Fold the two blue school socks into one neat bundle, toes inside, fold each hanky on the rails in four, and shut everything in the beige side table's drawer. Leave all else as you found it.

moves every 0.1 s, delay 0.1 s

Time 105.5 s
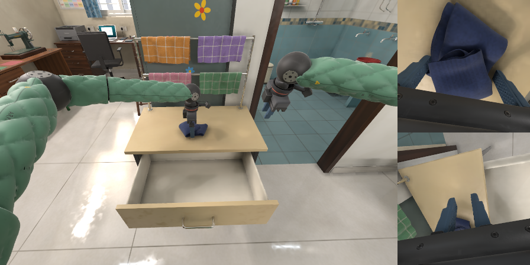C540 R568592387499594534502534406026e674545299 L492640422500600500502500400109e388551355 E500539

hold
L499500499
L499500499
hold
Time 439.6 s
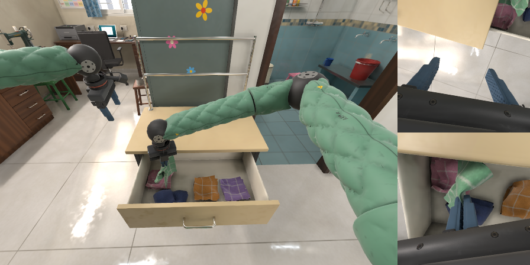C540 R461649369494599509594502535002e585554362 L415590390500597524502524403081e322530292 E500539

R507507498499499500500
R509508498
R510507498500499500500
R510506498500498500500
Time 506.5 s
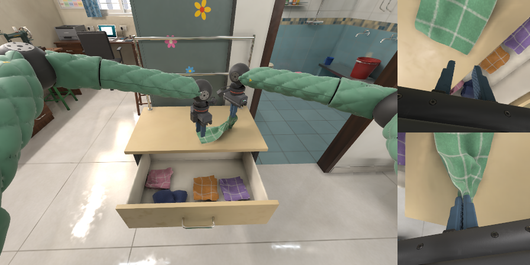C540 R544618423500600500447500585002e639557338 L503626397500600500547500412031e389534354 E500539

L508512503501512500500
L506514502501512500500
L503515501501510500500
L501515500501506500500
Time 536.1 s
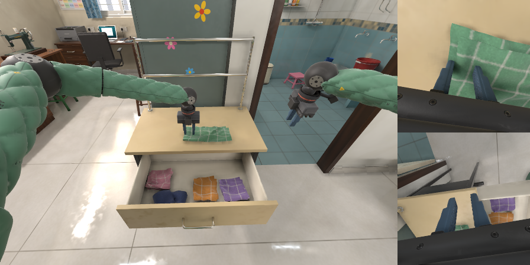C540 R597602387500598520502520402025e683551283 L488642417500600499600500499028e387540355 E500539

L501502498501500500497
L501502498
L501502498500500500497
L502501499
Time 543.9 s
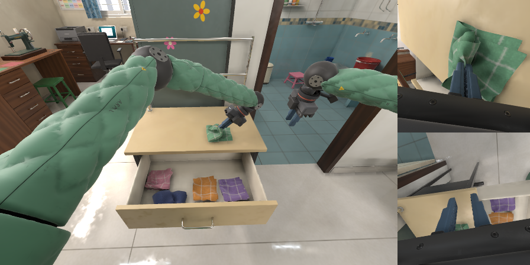C540 R597602387500598520502520402025e682551283 L528634416430571496571570504002e467538360 E500539

L505506498500501506500e528517494
L503504499500500504500
L502502498
L499500499500500501500
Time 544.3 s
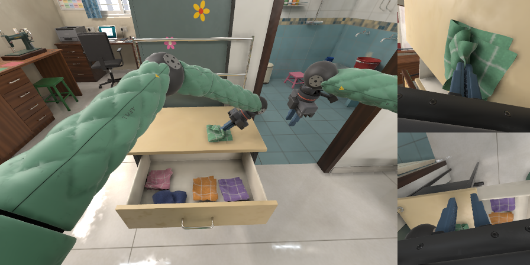C540 R596602387500598520502520402025e681551283 L530636416425566496566575503002e473541359 E500539

hold
hold
hold
R501498496 L501498499500500500512
R502498492 L502498499500500500517
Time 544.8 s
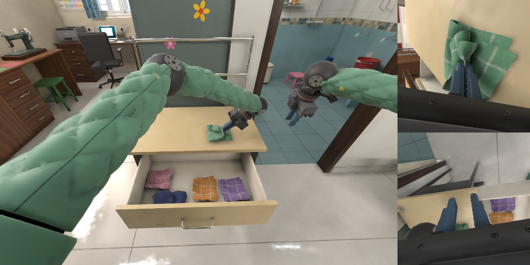C540 R597602387500598520502520402025e682551282 L530636416425566497566575503002e474541359 E500539

R504498488 L503497499
R505498486 L504497499
R505498485 L505498499
R506498485 L506498499
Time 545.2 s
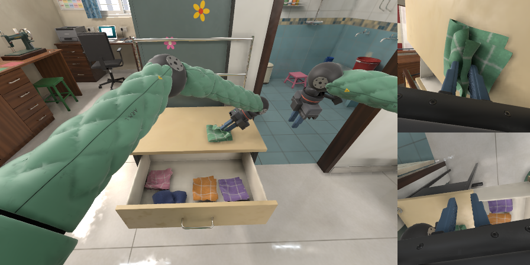C540 R599602382500598520502520402025e684551277 L532636416425566497566575503019e476542358 E500539

R506498485 L508499500
R506498485 L509499499
R506499485 L510500499
R506499485 L511500499
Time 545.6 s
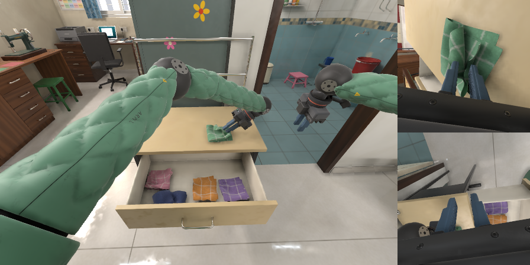C540 R602602377500598520502520402025e686552271 L536636417425566496566575503019e479544358 E500539

R505498488 L511500499
R503498491 L510499500
L510499500
R499499497 L511497500
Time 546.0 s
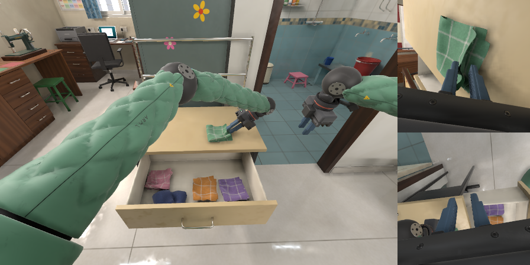C540 R604602372500598520502520402025e687553267 L541637417425566496566575503019e484547356 E500539

L512494500501500497500e517509493
L512491499501500493500e510502496
L508485499501500488500
L503481499501500486500
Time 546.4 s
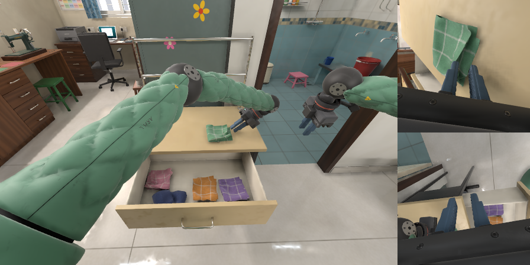C540 R603602372500598520502520402025e687552267 L546634417429571497570571503019e484544356 E500539

L498481500501500487500
L496486498500500489505
L492486498500500489500
L489483498501500486508e468489507
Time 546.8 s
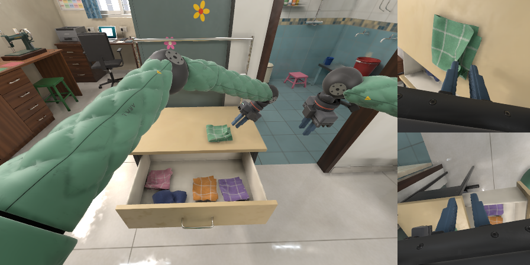C540 R604602372500598520502520402025e687553267 L546628417443582498582557504024e471536359 E500539

L484482499501500484500e459487507
L482485498501500483504e456492507
L480489499500499483500e453499506
R499498499 L478495499500499484500e455504505
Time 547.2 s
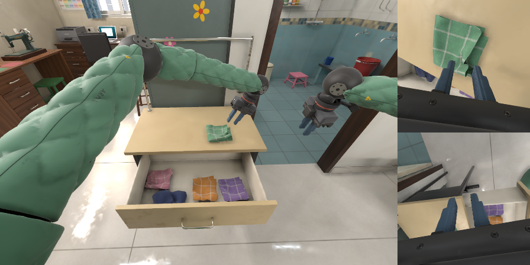C540 R604602372500598520502520402025e688553267 L540622417462593499593538504031e450529362 E500539

L475498499500500486500
L473499498501500488505
L470500499501500489500
L466501500500500489503
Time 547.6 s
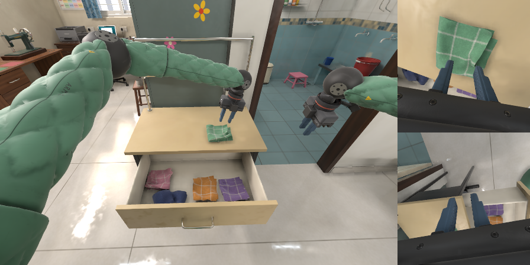C540 R604602372500598520502520402025e688553267 L530621417481598500598519505036e428529362 E500539

L465502499500500489500e455511497
L466502499500500490500e457510495
L471501499500500492500e466509495
L480501499500500494500
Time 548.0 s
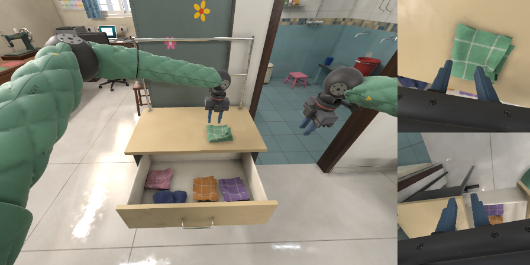C540 R604602372500598520502520402025e688553267 L516623417496600500600504504039e409531360 E500539

L489500500
hold
hold
hold
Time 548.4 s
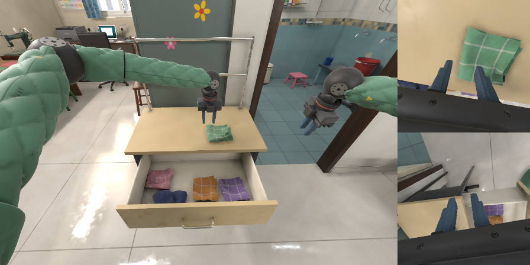C540 R605602372500598520502520402025e688553267 L513623417500600500600500504039e405532359 E500539

L500503497503500500500
L501507496506500499503
L502512496509501499500
L503515497511501500500
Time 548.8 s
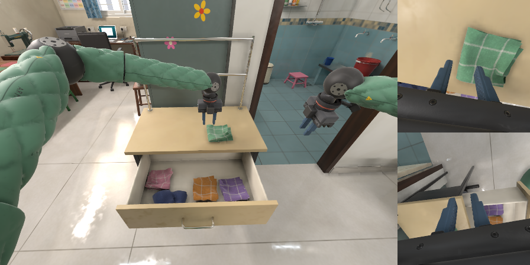C540 R604602372500598520502520402025e688553267 L513626416500600505600500504042e404532359 E500539

L503517498511501500500
L502517499509501500500e508506503
L500517500505500500500e509509504
L500516500502500500500e508512504
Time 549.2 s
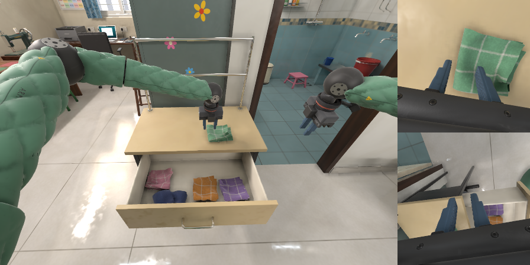C540 R604602372500598520502520402025e688552267 L515634416500598519600499503042e406532360 E500539

L499514501
L499511501
L499505500
hold
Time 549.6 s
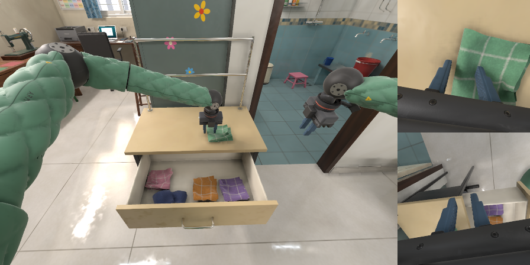C540 R604602372500598520502520402025e688553267 L515640417500598520600499503042e407536360 E500539

hold
hold
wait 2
L500500500
hold
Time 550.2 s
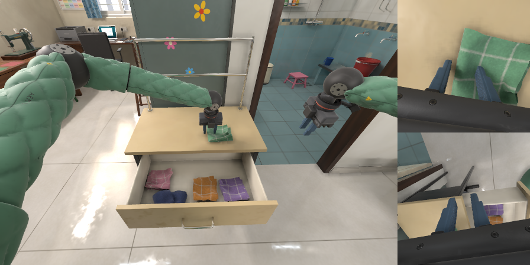C540 R604602372500598520502520402025e688553267 L515640417500598520600499503042e407536360 E500539

L499501499
L499501499
L499501499
L499501500500500500495
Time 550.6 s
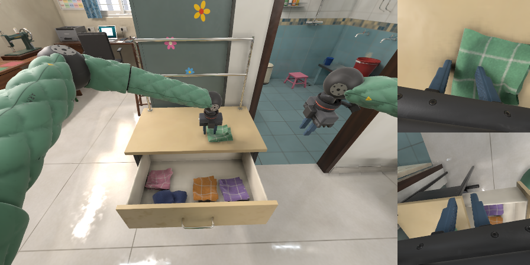C540 R604602372500598520502520402025e688553267 L515641417500598520600499503042e407536360 E500539

L500501500
L501501500500500500490
L502502499
L501501499501500500494
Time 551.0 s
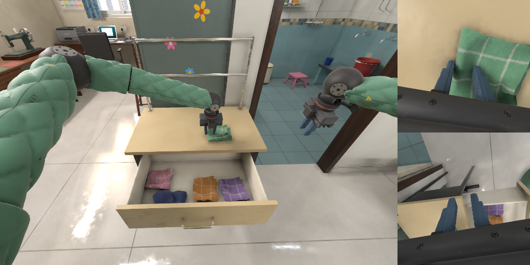C540 R604602372500598520502520402025e688553267 L515641418500598520600499503032e407537361 E500539

L502501499
L501501499500500500496
L502502499
L501501499500500500495
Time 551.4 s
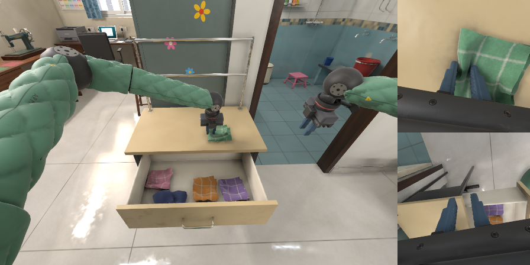C540 R604602372500598520502520402025e688553267 L516641418501598520600499503022e408537361 E500539

L502501498
L502501498500500500495
L502501498
L502502499500500500496
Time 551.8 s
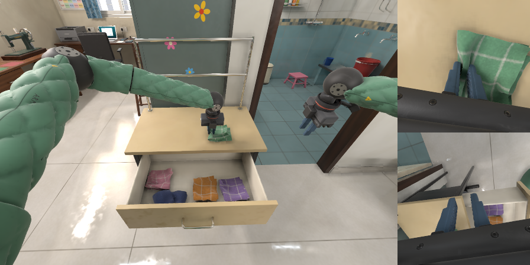C540 R604602372500598520502520402025e688553267 L517641418501598520600499503013e409537361 E500539

L502501498
L502501498500500500496
L503502498
L503502499
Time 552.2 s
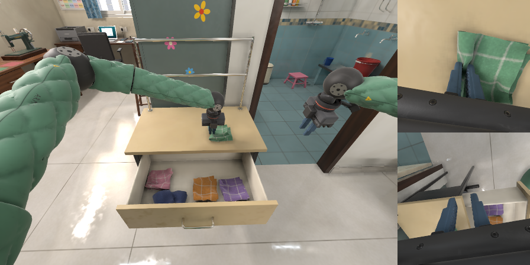C540 R604602372500598520502520402025e688553267 L518641418500598520600499503009e410537361 E500539

L502501499
L501501499
hold
L500502498
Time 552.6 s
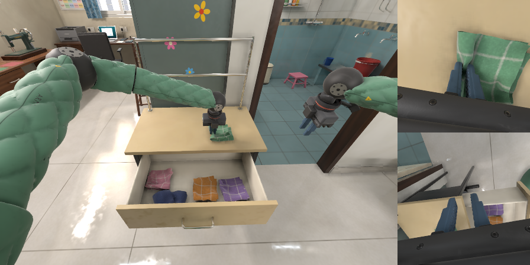C540 R604602372500598520502520402025e688553267 L519641418500598520600499503009e411538362 E500539

hold
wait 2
L500498499
L501494499
L502487499
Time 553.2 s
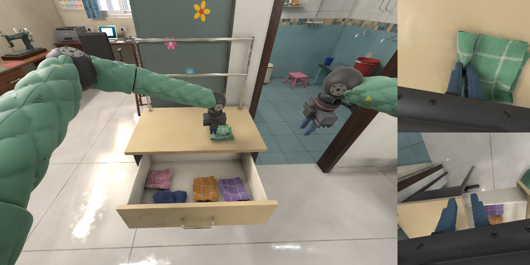C540 R604602372500598520502520402025e688553267 L520640418500598520600499503007e411537361 E500539

L503481498500500501500
L503476498
L504474498e507492500
L503473498e508490500
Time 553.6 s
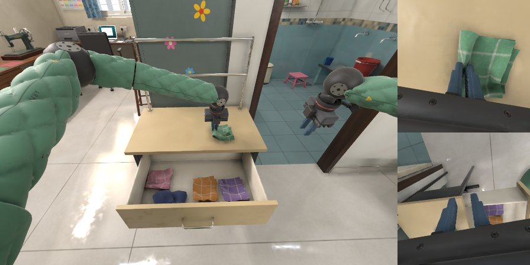C540 R604602372500598520502520402025e688553267 L521632417500598520600500503007e411533361 E500539

L503473497e508490500
L503473496
L502474495
L500478493499500499500
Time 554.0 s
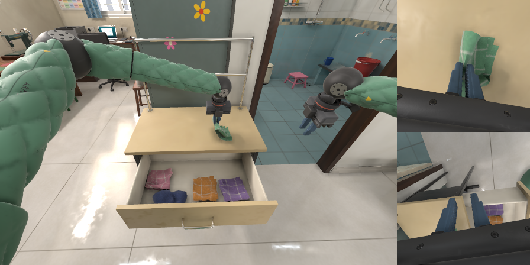C540 R604602372500598520502520402025e688553267 L523622416500598520600500503007e411527360 E500539

L498479492500501498500
L495482489500501497500
L493483485500501497500e489495496
L491484482500501497500e486495495
